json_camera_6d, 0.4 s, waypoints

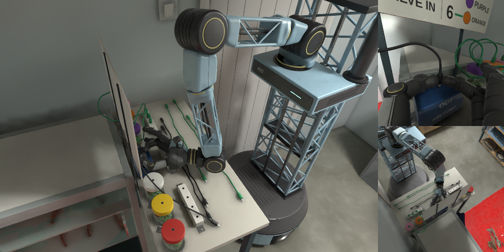R -178 100 996, -99 -8 8, 11 -67 73, 5, tips 0 -17 159, 30 96 176, 0 11 160, -30 95 176. Camera 1678, 1 -74 -67
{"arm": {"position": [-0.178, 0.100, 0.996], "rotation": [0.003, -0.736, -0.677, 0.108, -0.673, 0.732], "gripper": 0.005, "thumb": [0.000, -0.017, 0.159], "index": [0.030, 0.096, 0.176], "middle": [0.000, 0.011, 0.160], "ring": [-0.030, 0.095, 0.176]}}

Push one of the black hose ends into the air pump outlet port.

{"arm": {"position": [-0.179, 0.107, 1.000], "rotation": [0.002, -0.736, -0.677, 0.108, -0.673, 0.732], "gripper": 0.000, "thumb": [0.000, 0.000, 0.148], "index": [0.030, 0.096, 0.176], "middle": [0.000, -0.015, 0.141], "ring": [-0.030, 0.095, 0.176]}}
